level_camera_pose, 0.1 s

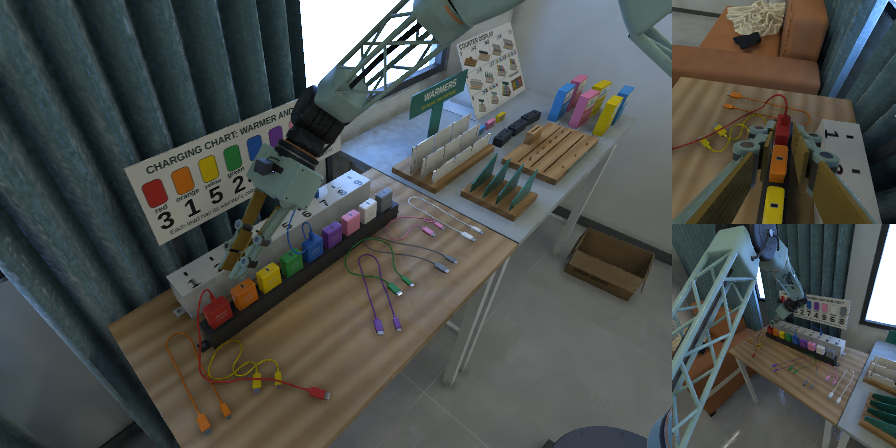R -214 574 529, -52 69 -50, -69 0 72, 25. Camera 744, -1 66 75, 100 2 0
R446644382448569450431500572025

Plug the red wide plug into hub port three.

R447642381450572451432502573025
